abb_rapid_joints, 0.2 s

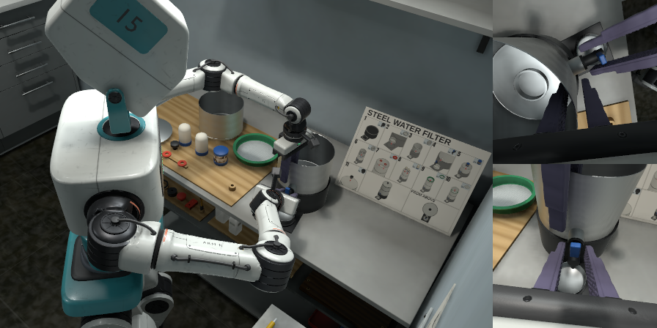R joints 78 13 -110 92 -158 30 -109, 529 146 113, 49 65 -58, 79 -61 -1, 32. L joints 82 35 -86 81 -97 89 -9, 537 201 142, 0 1 -100, -82 -57 0, 24. Torso joints 382. Base. Camera 170 -800 1119, 17 73 -66, 98 -18 5
T_ROB_R: MoveAbsJ [78.4,13.3,-109.7,91.6,-158.2,29.5,-109.2], vmax, fine, tool0;
T_ROB_R: g_MoveTo 32.3;
T_ROB_L: MoveAbsJ [82.0,34.6,-85.9,80.6,-96.7,88.8,-9.4], vmax, fine, tool0;
T_ROB_L: g_MoveTo 23.7;
Set_torso [381.9];
Set_base [0.0,0.0,0.0];

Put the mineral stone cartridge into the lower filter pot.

T_ROB_R: MoveAbsJ [78.6,13.1,-109.9,91.7,-158.0,29.8,-109.2], vmax, fine, tool0;
